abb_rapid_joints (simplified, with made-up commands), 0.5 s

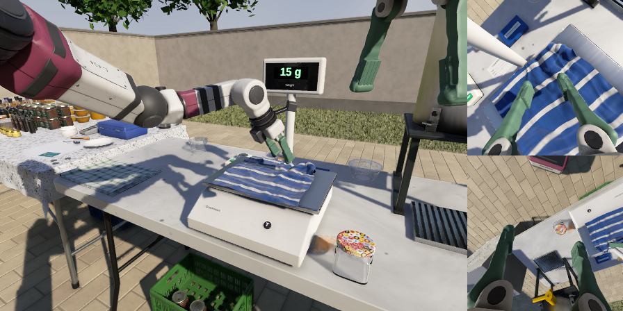R joints 105 -3 13 -158 109 -151, 522 72 387, 0 0 -100, 0 100 0, 100. L joints 33 49 56 -138 66 -1, 581 474 165, 51 16 -84, 27 -96 -2, 43. Torso joints 764. Camera 279 -155 415, 23 91 -35, 97 -25 -2
T_ROB_R: MoveAbsJ [104.6,-3.4,12.7,-157.6,108.7,-151.1], v10, fine, tool0;
T_ROB_R: g_MoveTo 100.0;
T_ROB_L: MoveAbsJ [33.0,49.4,56.0,-137.5,65.7,-0.5], v10, fine, tool0;
T_ROB_L: g_MoveTo 43.5;
Set_torso [763.9];

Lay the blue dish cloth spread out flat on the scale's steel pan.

T_ROB_R: MoveAbsJ [104.0,-3.5,14.1,-157.7,109.5,-150.7], v20, fine, tool0;
T_ROB_L: MoveAbsJ [45.4,42.0,37.8,-155.1,53.0,12.8], v150, fine, tool0;
T_ROB_L: g_MoveTo 30.0;
